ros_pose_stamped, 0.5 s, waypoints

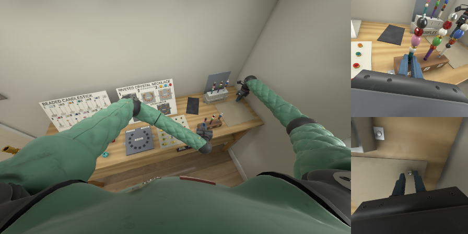R 855 -616 38, 0 0 -100, 52 -85 0, 23. L 576 -239 70, 92 -20 -33, -21 -98 0, 10. Base. Camera 136 -10 847, 56 -2 -83, -4 -100 0
right_pose: {position: {x: 0.8552, y: -0.6157, z: 0.0379}, orientation: {x: -0.962, y: -0.272, z: -0.002, w: 0.002}}
right_gripper: {position: 0.0229}
left_pose: {position: {x: 0.5760, y: -0.2390, z: 0.0702}, orientation: {x: 0.810, y: -0.086, z: 0.577, w: 0.061}}
left_gripper: {position: 0.0095}
base: {forward: 0.0000, left: 0.0000, turn_left: 0.000}

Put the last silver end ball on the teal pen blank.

right_pose: {position: {x: 0.8551, y: -0.6155, z: 0.0171}, orientation: {x: -0.962, y: -0.272, z: -0.002, w: 0.001}}
left_pose: {position: {x: 0.5762, y: -0.2386, z: 0.0688}, orientation: {x: 0.812, y: -0.086, z: 0.574, w: 0.060}}
left_gripper: {position: 0.0000}
base: {forward: 0.0000, left: 0.0000, turn_left: -0.001}
